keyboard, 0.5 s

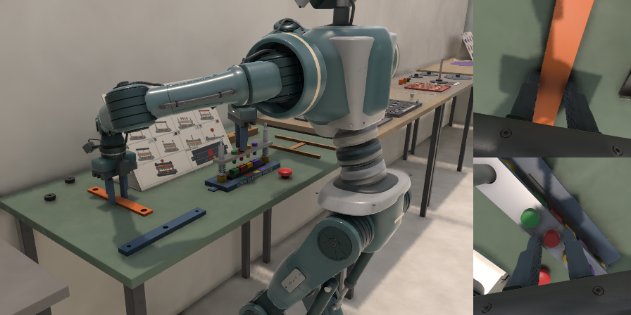R 13 397 1257, 0 100 -1, -36 1 93, 26. L -324 489 1079, 0 100 0, 63 0 77, 29. Base. Camera 502, 0 33 94, 100 0 0

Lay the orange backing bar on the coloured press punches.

R> d5 r29 w26 q17 z24 L> d1 r2 x29
